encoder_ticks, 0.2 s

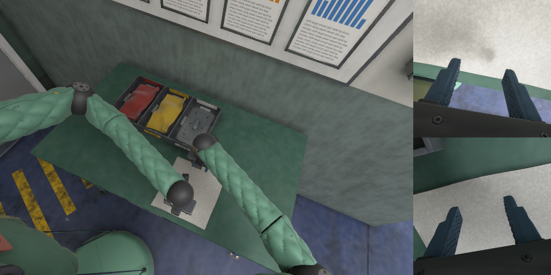R joints 52 58 -77 117 64 -82 57, 623 -282 856, 0 1 -100, 2 -100 -1, 52. L joints 65 -1 -102 106 63 -87 111, 426 -285 854, 0 1 -100, 2 -100 -1, 52. Torso joints 795. Base. Camera 267 -377 1735, 50 13 -86, 40 -91 10
2645,2703,1174,3374,2773,1118,2702,52,2792,2038,890,3252,2765,1059,3314,52,795,0,0,2048

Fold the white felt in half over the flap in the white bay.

2644,2701,1161,3365,2767,1131,2701,52,2784,2038,882,3244,2755,1069,3311,52,796,0,0,2048
